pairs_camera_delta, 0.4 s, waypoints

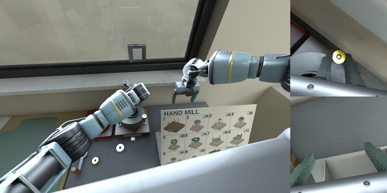R 215 24 645, 1 71 70, 100 -8 6, 98. L -86 26 707, -31 20 93, 85 -37 36, 23. Base. Head -12 45. Camera 1436, 0 -71 -71

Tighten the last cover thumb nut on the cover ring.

R: position x=+0 y=+0 z=+0 rotation rx=+0.1 ry=+0.0 rz=+0.0 | L: position x=-3 y=-1 z=+0 rotation rx=+0.2 ry=+24.0 rz=+24.1 grip=-10 | base forward=+0 left=+0 turn_left=+0.0 | head pan=+0.1 tilt=+0.0
